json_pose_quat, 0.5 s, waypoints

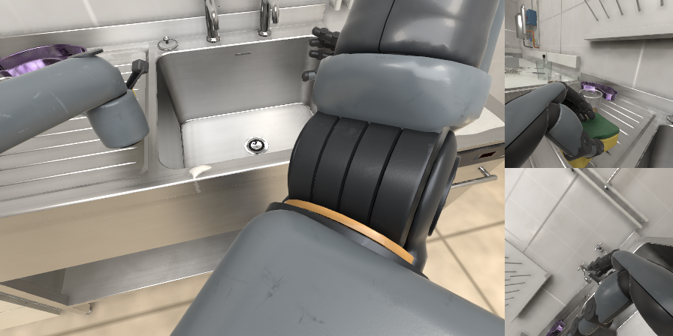R 230 -508 192, 96 29 2, 29 -95 7, 96, tips 17 -13 122, 29 106 124, 6 107 125, -18 107 121. L 596 -302 92, 44 -61 -65, -89 -35 -28, 37, tips 17 -15 124, 25 -66 124, 6 -71 125, -15 -70 122. Camera 89 -63 450, 32 -51 -80, -85 -52 0
{"right": {"position": [0.230, -0.508, 0.192], "rotation": [0.080, -0.687, -0.128, -0.711], "gripper": 0.096, "thumb": [0.017, -0.013, 0.122], "index": [0.029, 0.106, 0.124], "middle": [0.006, 0.107, 0.125], "ring": [-0.018, 0.107, 0.121]}, "left": {"position": [0.596, -0.302, 0.092], "rotation": [0.117, 0.719, -0.558, 0.399], "gripper": 0.037, "thumb": [0.017, -0.015, 0.124], "index": [0.025, -0.066, 0.124], "middle": [0.006, -0.071, 0.125], "ring": [-0.015, -0.070, 0.122]}}

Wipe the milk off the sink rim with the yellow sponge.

{"right": {"position": [0.231, -0.508, 0.192]}, "left": {"position": [0.580, -0.292, 0.092], "rotation": [0.144, 0.678, -0.606, 0.390], "gripper": 0.022, "thumb": [0.017, -0.021, 0.124], "middle": [0.006, -0.067, 0.123], "ring": [-0.015, -0.068, 0.121]}}
